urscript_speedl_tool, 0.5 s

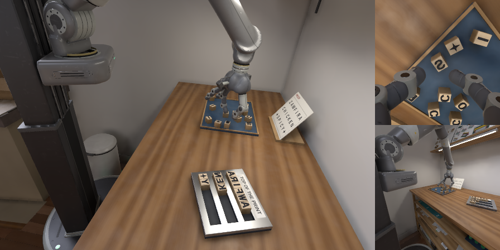R 198 394 754, -3 100 4, -52 -5 85, 32, tips 0 -29 176, 30 124 157, 0 27 178, -30 123 159. Base. Camera 484, 3 53 85, 100 -5 0

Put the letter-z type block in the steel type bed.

speedl(in_tool([-0.110, 0.146, 0.032, 0.01, 0.05, -0.95]), a=5)
rq_move(201)
set_thumb([0.000, 0.000, 0.000])
set_index([0.000, 0.000, 0.000])
set_middle([0.000, 0.000, 0.000])
set_ring([0.000, 0.000, 0.000])
set_base([0.000, 0.000, 0.000])
